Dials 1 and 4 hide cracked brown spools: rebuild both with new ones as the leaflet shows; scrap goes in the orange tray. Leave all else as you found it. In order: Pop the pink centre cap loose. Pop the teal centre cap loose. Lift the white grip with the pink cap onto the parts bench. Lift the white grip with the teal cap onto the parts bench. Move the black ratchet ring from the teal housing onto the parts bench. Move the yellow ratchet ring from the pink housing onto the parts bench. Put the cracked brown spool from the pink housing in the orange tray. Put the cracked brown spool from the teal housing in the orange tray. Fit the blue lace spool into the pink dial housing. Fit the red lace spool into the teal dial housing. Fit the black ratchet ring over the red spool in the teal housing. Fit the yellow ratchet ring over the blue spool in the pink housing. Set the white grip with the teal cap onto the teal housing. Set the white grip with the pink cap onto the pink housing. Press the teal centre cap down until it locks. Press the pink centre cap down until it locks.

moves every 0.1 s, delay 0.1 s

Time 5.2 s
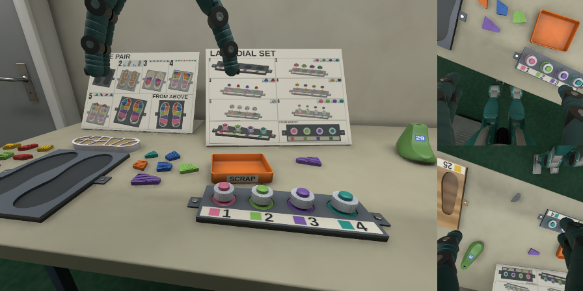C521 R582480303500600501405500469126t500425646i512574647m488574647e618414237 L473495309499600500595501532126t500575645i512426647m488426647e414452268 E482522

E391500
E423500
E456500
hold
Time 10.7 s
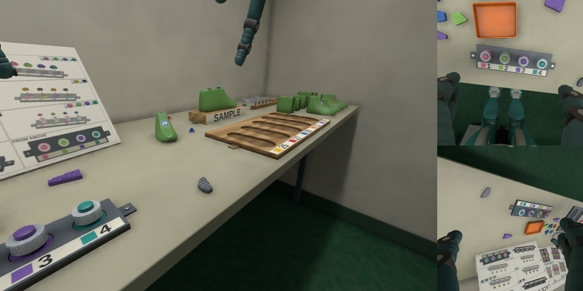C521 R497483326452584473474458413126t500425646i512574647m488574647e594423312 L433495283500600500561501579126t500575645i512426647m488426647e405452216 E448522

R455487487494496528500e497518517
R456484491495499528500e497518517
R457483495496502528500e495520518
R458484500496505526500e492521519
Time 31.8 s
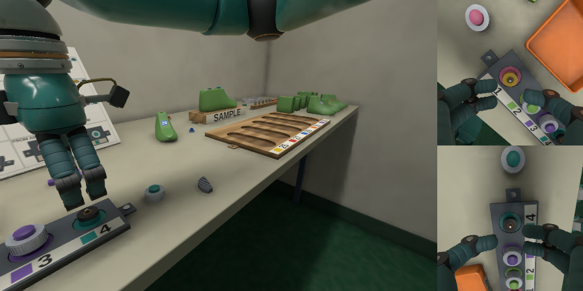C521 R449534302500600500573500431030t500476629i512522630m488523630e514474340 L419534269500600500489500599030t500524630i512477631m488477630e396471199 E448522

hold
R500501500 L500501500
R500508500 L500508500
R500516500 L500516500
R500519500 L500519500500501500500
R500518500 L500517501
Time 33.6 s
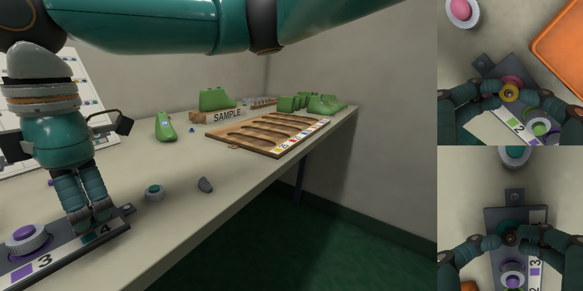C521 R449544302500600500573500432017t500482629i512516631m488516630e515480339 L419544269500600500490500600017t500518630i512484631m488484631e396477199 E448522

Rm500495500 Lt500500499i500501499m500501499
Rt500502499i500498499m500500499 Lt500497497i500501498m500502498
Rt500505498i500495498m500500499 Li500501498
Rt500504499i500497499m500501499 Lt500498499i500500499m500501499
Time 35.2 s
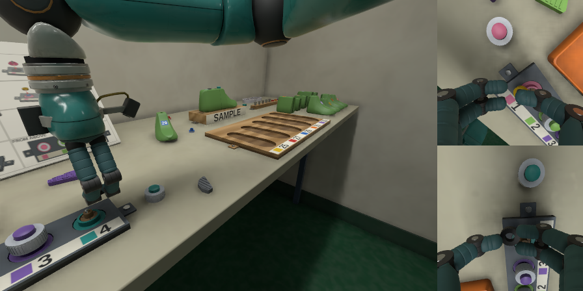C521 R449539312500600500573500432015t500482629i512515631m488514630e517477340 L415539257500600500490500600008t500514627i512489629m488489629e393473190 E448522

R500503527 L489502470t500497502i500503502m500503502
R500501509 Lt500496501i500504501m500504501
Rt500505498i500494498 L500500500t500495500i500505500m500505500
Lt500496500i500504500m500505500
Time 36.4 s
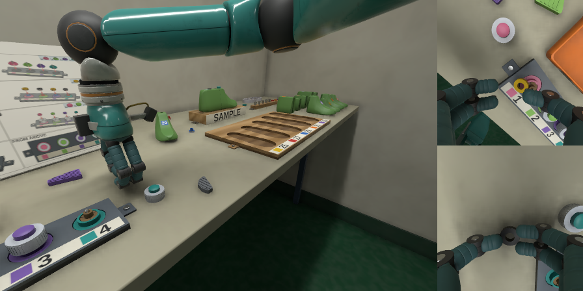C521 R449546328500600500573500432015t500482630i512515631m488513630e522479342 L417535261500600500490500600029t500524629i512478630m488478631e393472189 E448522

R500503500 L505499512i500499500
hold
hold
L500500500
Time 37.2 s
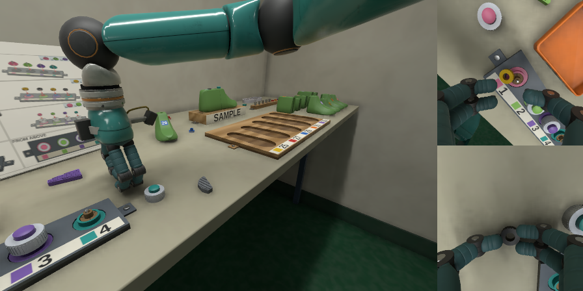C521 R449547328500600500573500432015t500482630i512515631m488514631e522479342 L419534266502600502480498598030t500524629i512477631m488477631e395472195 E448522

R500471496t500503500i500499499m500501500 L499501499503483496500
R499469482t500503500 L499500498503483497500
R499476468m500499500 L500501497503483497500
R498487457 L500501497504482496500
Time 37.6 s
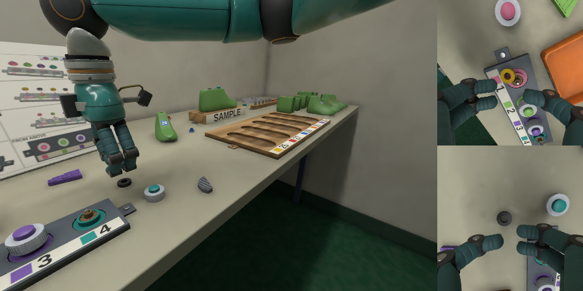C521 R449536323500600500573500432014t500484630i512515631m488515631e522475342 L419534265505600508456496589030t500524629i512477631m488477631e394474190 E448522

R498496453 L499500498504482496500
R498500458 L499501498503483496500
R499500468e485500494 L499501497503483496500
R500500483 L500501498503483496500
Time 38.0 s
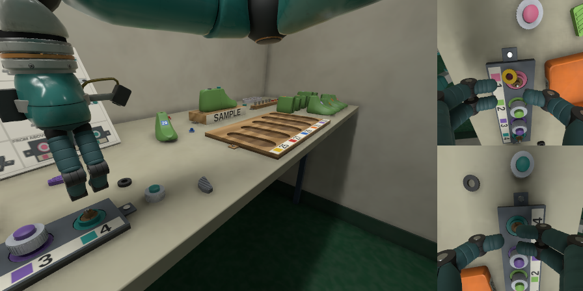C521 R448534304500600500573500432013t500484630i512515631m488514631e515475340 L419535264508599515433494574030t500524629i512477631m488477631e393476185 E448522

R500500495 L500501498503483497500
L500501498504483497500e499500488
L500501497503483496500
L499501497503483496500
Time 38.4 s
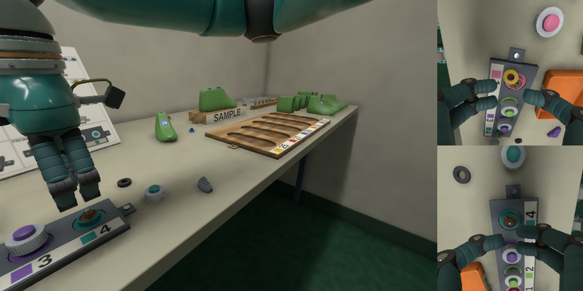C521 R448534301500600500573500432013t500484630i512515631m488514631e513475339 L419535263508597522416495553030t500524629i512477631m488477631e392477180 E448522

L500501497503483497500
L500501498503483497500
L499501498504482496500
L500501498504483496500
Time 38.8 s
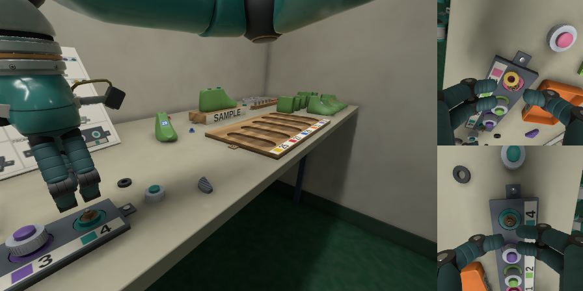C521 R448534301500600500573500432013t500484630i512515631m488514631e513475339 L419536262506596529404497529030t500524629i512477631m488477631e392478176 E448522

L500501498503483496500
L500500498503483497500
L500500499503485497500
L500500499502491498500
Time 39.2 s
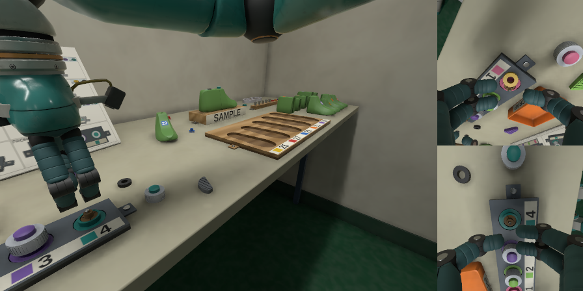C521 R448534301500600500573500432013t500484630i512515631m488514631e513475339 L418536262502594535400501504030t500524629i512477631m488477631e392481171 E448522

hold
hold
L500512504
L500522507
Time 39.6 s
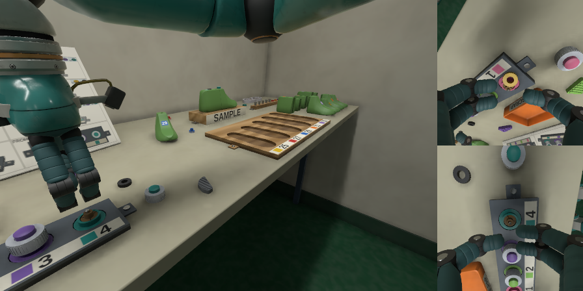C521 R448534301500600500573500432013t500484630i512515631m488514631e513475339 L418536262502593536400502498030t500524629i512477631m488477631e392481170 E448522

L501521507e501509508
L500514505e501504506
L500507502e501503503
hold
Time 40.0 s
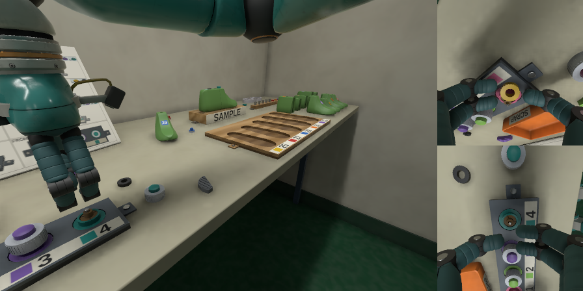C521 R448534301500600500573500432013t500484630i512515631m488514631e513475339 L418544264502593536400502498030t500524629i512477631m488477631e393485173 E448522

hold
L500500500t500495500i500504500m500504500
Li500505500m500505500
Li500505500m500505500
Lt500497500i500505500m500505500
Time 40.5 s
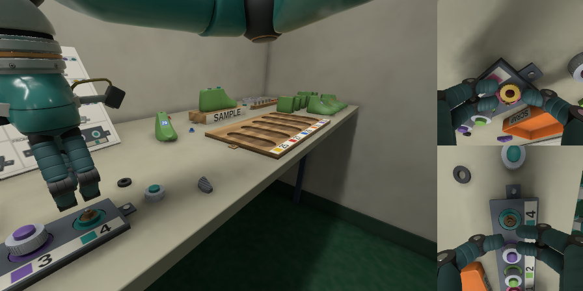C521 R448534301500600500573500432013t500484630i512515631m488514631e513475339 L418544264502593536400502498024t500521629i512480631m488480631e393486173 E448522

Li500505500m500505500
Lt500498500i500505500m500505500
Lt500497500i500505500m500505500
Lt500501500i500505500m500500499
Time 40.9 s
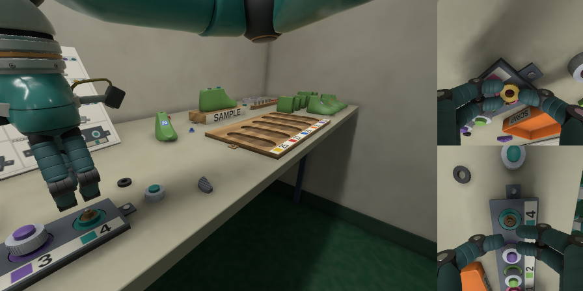C521 R448534301500600500573500432013t500484630i512515631m488514631e513475339 L418544264502593536400502498015t500518630i512485631m488485631e393486173 E448522

Lt500499499i500501499m500501499
Lt500497498i500502498m500503498
Lt500497498i500500499m500502499
Lm500503499
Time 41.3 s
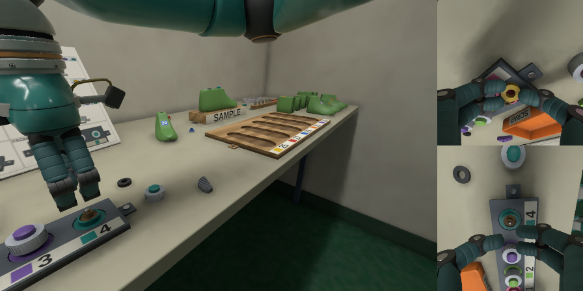C521 R448534301500600500573500432013t500484630i512515631m488514631e513475339 L418544264502593536400502498014t500518629i512487630m488486630e393485173 E448522

Lt500497498i500501499
Lt500496499i500503499m500505499
hold
L500500500m500505498
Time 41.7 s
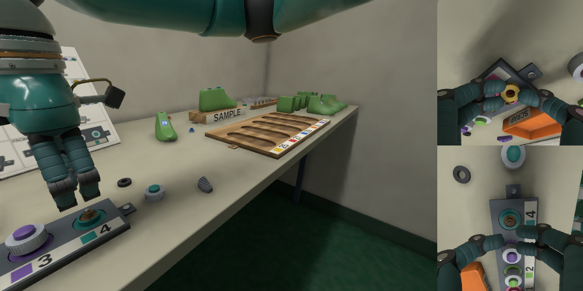C521 R448534301500600500573500432013t500484630i512515631m488514631e513475339 L418544264502593536400502498014t500518629i512487630m488486631e393485173 E448522

L500497499t500495498
L500493498i500503498
L499489496
L499489495499501500500
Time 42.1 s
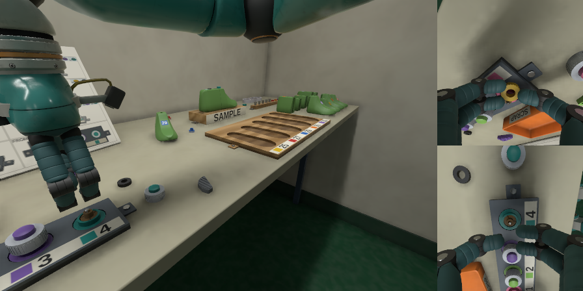C521 R448534301500600500573500432013t500484630i512515631m488514631e513475339 L418543264502593536400502499014t500518630i512487631m488486631e393485173 E448522

L498492492497507501500m500505497
L495496489494513503500
L492499484493515503500
L491499480493515503500
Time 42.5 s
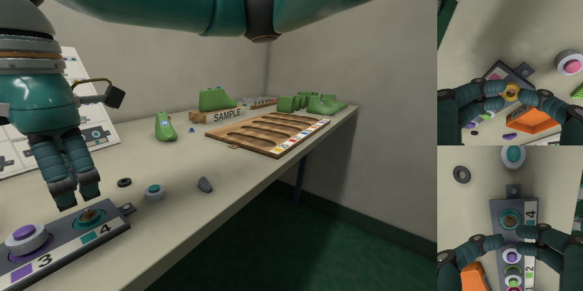C521 R448534301500600500573500432013t500484630i512515631m488514631e513475339 L417539260503595532400501508014t500518630i512487630m488486631e392481171 E448522

L489498476493515504500
L489497474493515504500
L488498474493515503500
L489499474493515503500
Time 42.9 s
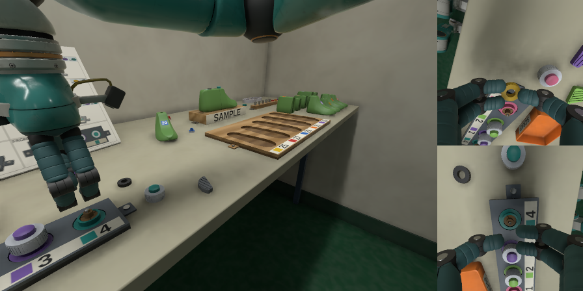C521 R448534301500600500573500432013t500484630i512515631m488514631e513475339 L413538250504598520405498531014t500518630i512487630m488486631e392476166 E448522

L491506479493515503500
L494514485493515503500
L497517491492515504500
L498516497493515504500
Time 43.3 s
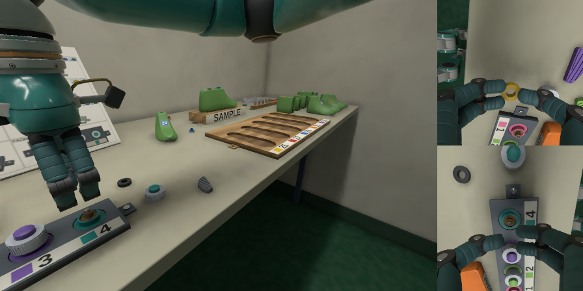C521 R448534301500600500573500432013t500484630i512515631m488514631e513475339 L409541240504600509415498552014t500518630i512487630m488486631e392474163 E448522

L499512500495511503500
L500508500496507502500
L500506500
L500504500500501500500
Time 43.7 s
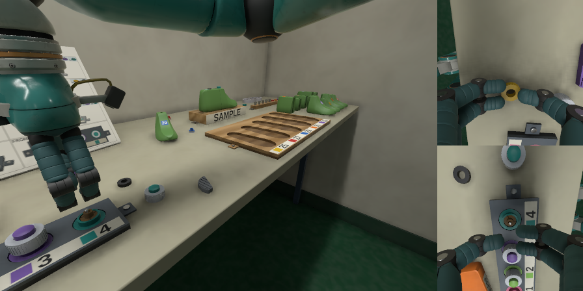C521 R448534301500600500573500432013t500484630i512515631m488514631e513475339 L409547239500600500425500566014t500518630i512487630m488486631e392477167 E448522

L501502500
L501502500
hold
hold
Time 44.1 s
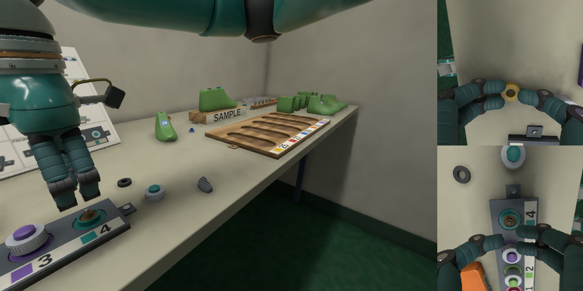C521 R448534301500600500573500432013t500484630i512515631m488514631e513475339 L408547239500600500426500567014t500518629i512487630m488486631e392477168 E448522

L500500500500500500500
hold
hold
hold
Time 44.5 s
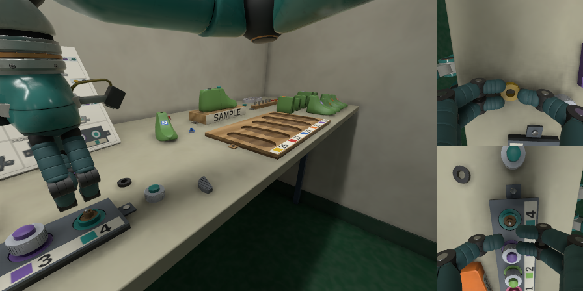C521 R448534301500600500573500432013t500484630i512515631m488514631e513475339 L408547239500600500426500567014t500517629i512487630m488486631e392477168 E448522

Lt500497498i500502499m500503498
Lt500499500i500501500m500501500
Lt500501500i500499500m500499500
Lt500503500i500497500m500497500
Lt500505500i500496500m500496500
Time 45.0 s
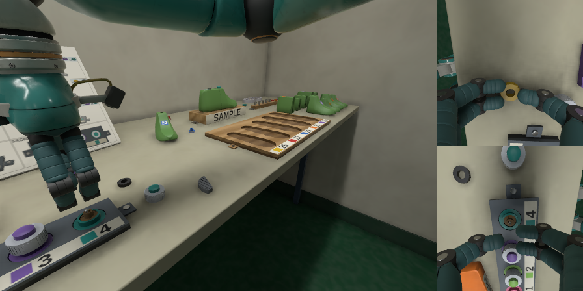C521 R448534301500600500573500432013t500484630i512515631m488514631e513475339 L408547239500600500426500567015t500518629i512486631m488486631e392477168 E448522

Lt500503500i500495500m500495500
Lt500501500m500497500
Lt500499500
L500496500
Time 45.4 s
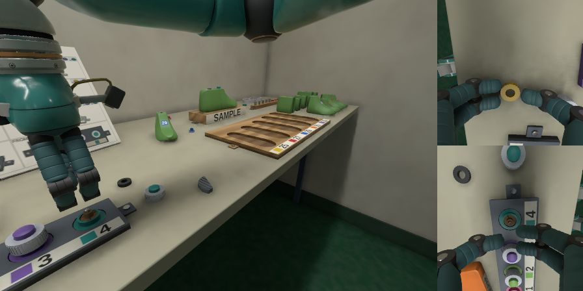C521 R448534301500600500573500432013t500484630i512515631m488514631e513475339 L408547239500600500426500567023t500521629i512482631m488481631e392477168 E448522

L500488500500501500500
L501479502500504500500t500497500i500502500m500502500
L502473506500511500500t500497499i500502499m500502499
L505474513500517500500t500498500i500502500m500502500
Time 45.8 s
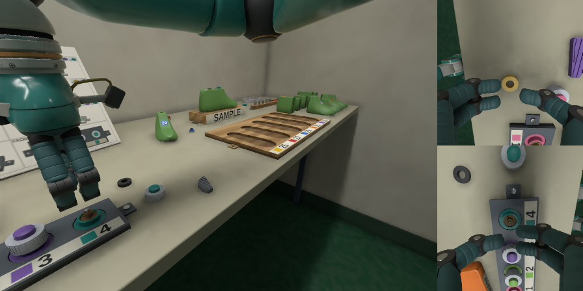C521 R448534301500600500573500432013t500484630i512515631m488514631e513475339 L409541240500600500429500571020t500519629i512482631m488482631e392475168 E448522

L510483524500519500500m500501500
L513492532500519500500t500498499i500502499m500502499
L514497535500519500500t500500501i500500501m500501500
L514499535500518500500t500499499i500501499m500502499
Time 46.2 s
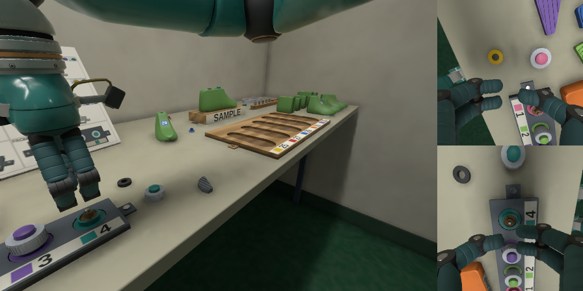C521 R448534301500600500573500432013t500484630i512515631m488514631e513475339 L413534251500600500452500588017t500517629i512484630m488483630e392472178 E448522

L514500535500518500500t500499500i500501500m500501500
L513500533500519501500
L511500528500519501500t500498499i500502499m500502499
L508500520501516500500t500500501i500500501m500500501
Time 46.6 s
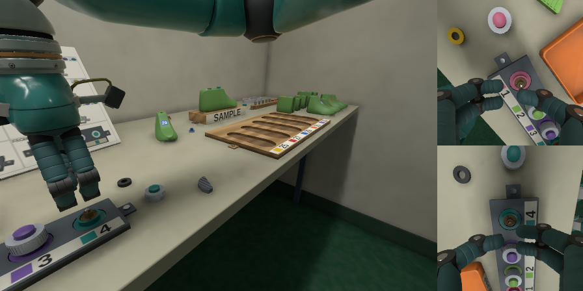C521 R448534301500600500573500432013t500484630i512515631m488514631e513475339 L419534266500600500479500598015t500516629i512484630m488485630e395473194 E448522

L504500509501508500500t500499500i500501500m500501500
Lt500500501i500501501
Lt500499500i500501500
hold
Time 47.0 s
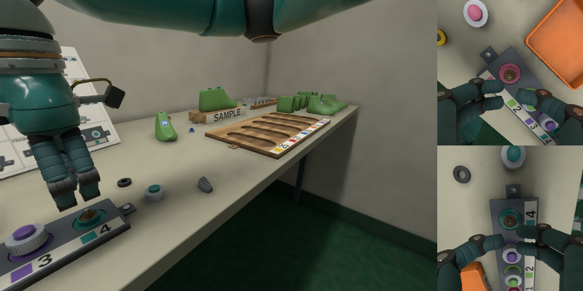C521 R448534301500600500573500432013t500484630i512515631m488514631e513475339 L420534269500600500490500599013t500516629i512485630m488485630e396474199 E448522

R500502500 L500502500
R500506500 L500507500
R500511500 L500511500
R500514500 L500514500
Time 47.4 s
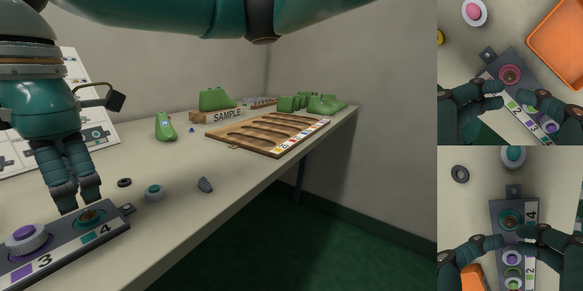C521 R448536301500600500573500432013t500484630i512515631m488514631e513476339 L420536269500600500490500599013t500515629i512486630m488485630e396474199 E448522

R500514500 L500514500
R500512500 L500512500
R500510500 L500510500
R500507500 L500507500
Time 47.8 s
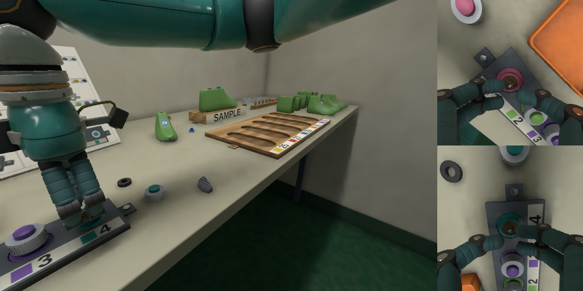C521 R448541301500600500573500432013t500484630i512515631m488514631e513479338 L420542269500600500490500599013t500515629i512486630m488486630e397477199 E448522

R500505500 L500505500
R500503500 L500503500
R500503500 L500503500
hold
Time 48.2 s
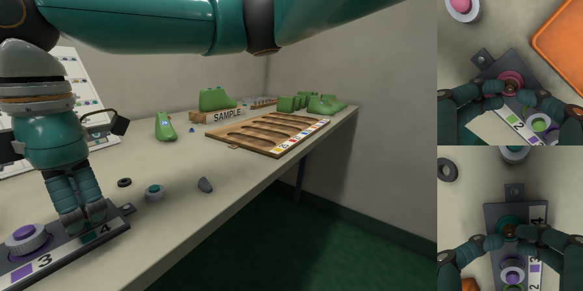C521 R448544301500600500573500432013t500484630i512515631m488514631e513480338 L420544269500600500490500599013t500515629i512486630m488486630e397479199 E448522

hold
Rt500502500i500497500m500498500 Lt500498500i500502500m500502500
Rt500504500i500495500m500495500 Lt500496500i500505500m500504500
Rt500504500i500495500m500495500 Lt500496500m500504500
Rt500504500i500495500m500495500 Lt500496500i500505500m500504500
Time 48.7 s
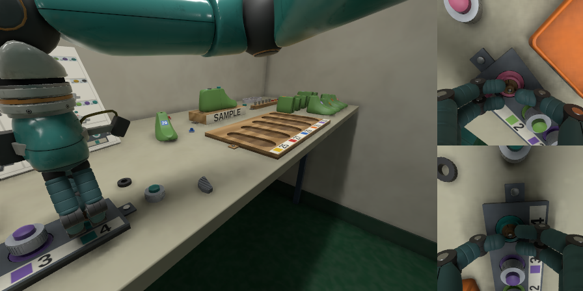C521 R448544301500600500573500432010t500486630i512513631m488513631e513480338 L420544269500600500490500599009t500513629i512487630m488487630e397479199 E448522

Rt500504500i500499500m500495500 Lt500497500i500502500m500505500
Rt500504500m500495500 Lt500501500i500500499
Rt500500499i500498499m500500499 Li500500499m500505500
Rt500501498i500496498m500500499 Lt500499499i500502499m500499500
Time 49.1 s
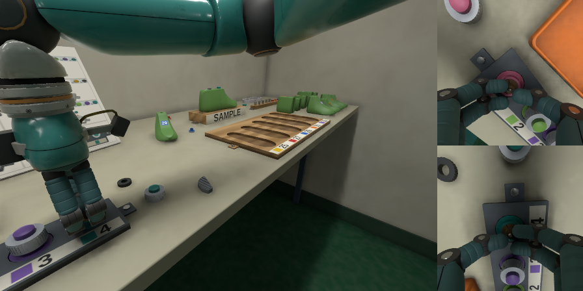C521 R448544301500600500573500432002t500490630i512511631m488507631e513480338 L420544269500600500490500599003t500511630i512489631m488492630e397479199 E448522

Lt500497499i500503499m500500499
Rt500502498i500495498m500499499
Li500503499
Rm500499500
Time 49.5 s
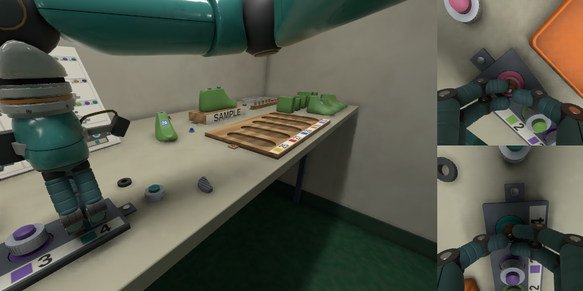C521 R448544301500600500573500432003t500489629i512511631m488507630e513480338 L420544269500600500490500599003t500511629i512489631m488493630e397479199 E448522

Li500504498
hold
R500497500 L500497500
R500493500 L500494500
R500490500 L500491500
R500489500 L500491500
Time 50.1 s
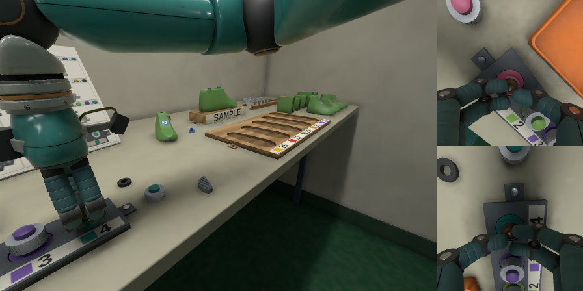C521 R448542301500600500573500432002t500489629i512510631m488506630e513480338 L420543269500600500490500599002t500511630i512489631m488493629e397478199 E448522

R500485501 L500489500501497500500
R500480501500499500500 L500486500502492500500
R502476502 L497481504504488501500
R505476504500499500500 L494477510505485501500
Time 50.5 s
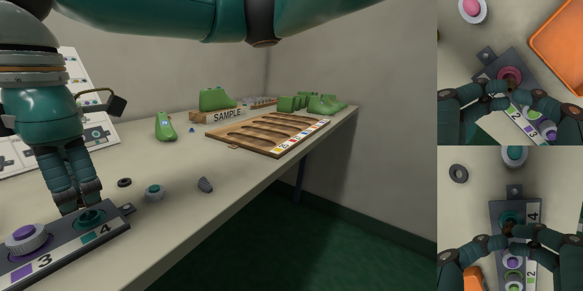C521 R448536302500600500573500432002t500489629i512510631m488506630e513476339 L420538269500600502484498599002t500511630i512489631m488493629e396476198 E448522

R504484504 L489478520506483501500
R501494502 L484484528506483502500
L481490533506483502500
L480494534506483502500
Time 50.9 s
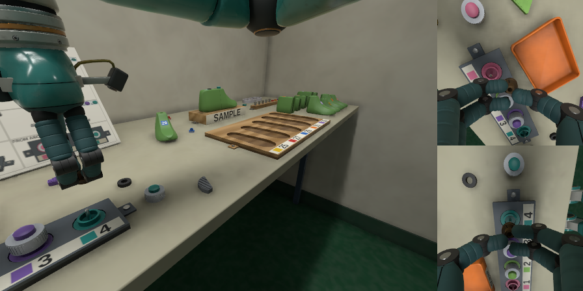C521 R450529303500600500574500433002t500489629i512510631m488506630e515473340 L415529278496599510461489591002t500511630i512489631m488493629e397472201 E448522

L481496534506483502500
L481496534507483502500
L484497529507483502500
L487498523506484501500
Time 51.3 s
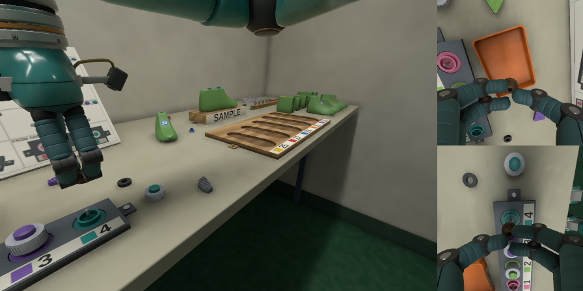C521 R450529303500600500574500433002t500489629i512510631m488506630e515472340 L407526293490598517439480577002t500511630i512489631m488493629e401472210 E448522

L492499514504489501500
hold
hold
hold
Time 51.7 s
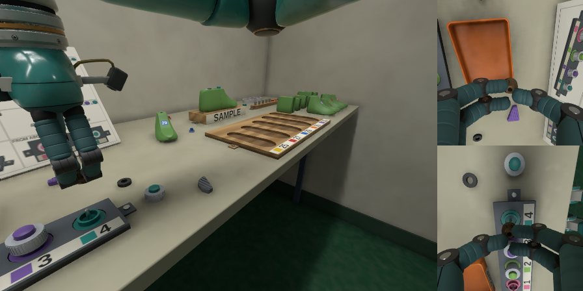C521 R450529303500600500574500433002t500489629i512510631m488506630e515472340 L403526299486597521428475564002t500511630i512489631m488493629e403472214 E448522

L503513501
L506526503
L506533503
L504532502
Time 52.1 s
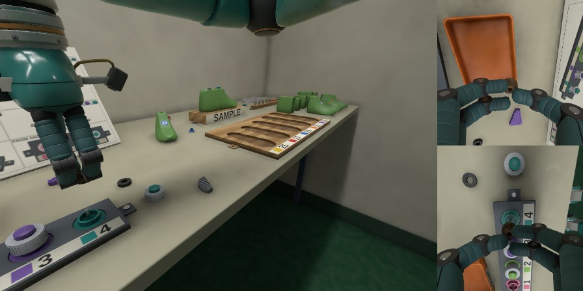C521 R450529303500600500574500433002t500489629i512510631m488506630e515473340 L404532300486597521428475565002t500511630i512489631m488493629e403475214 E448522

L502526500
L501516500i500503499
L500507500t500499500i500501500
Lt500501500i500499500m500499500
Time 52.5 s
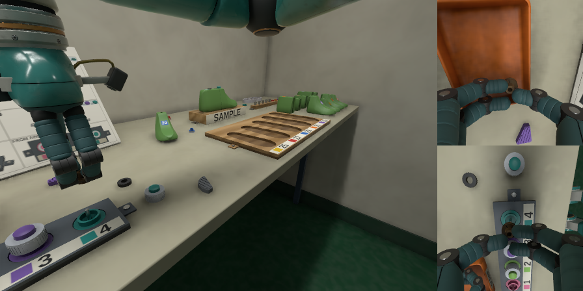C521 R450529303500600500574500433002t500489629i512510631m488506630e515473340 L405542300485597521428475565002t500511630i512489631m488493629e405481215 E448522

Lt500503500i500498500m500497500
Lt500504500i500496500m500496500
Lt500504500m500494501
Lm500495501
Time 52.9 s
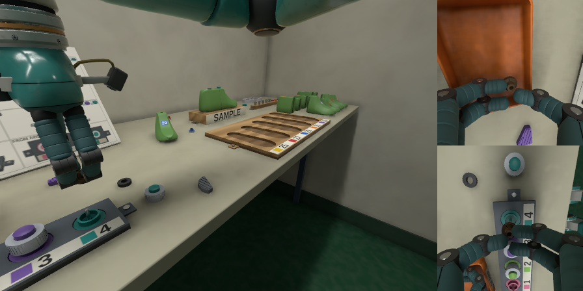C521 R450529303500600500574500433002t500489629i512510631m488506630e515473340 L405543300485597521428475565007t500513630i512487631m488491629e405481215 E448522

Lm500496501
hold
Li500500499
L500498500
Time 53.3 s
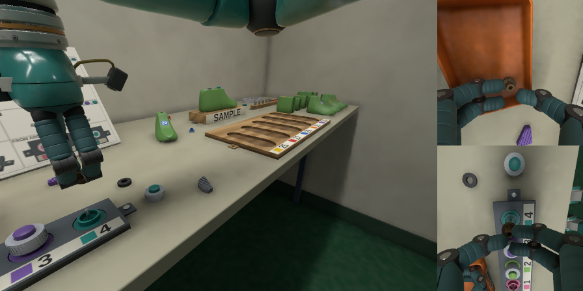C521 R450529303500600500574500433002t500489629i512510631m488506630e515473340 L405543300485597521428475565013t500516630i512485631m488486630e405481215 E448522

L500491500
L500481500
L500473500
L500470501
